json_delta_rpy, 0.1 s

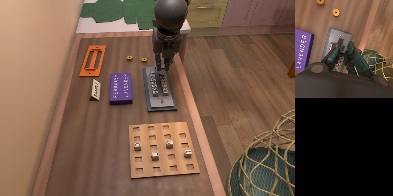R 681 -55 84, 8 -33 -94, -97 -25 0, 15. Camera 631 606 555, 11 -71 -70, -99 -16 1

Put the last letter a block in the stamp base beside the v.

{"arm": {"position": {"x": 0.2, "y": 0.3, "z": -3.2}, "grip": 0.09}}
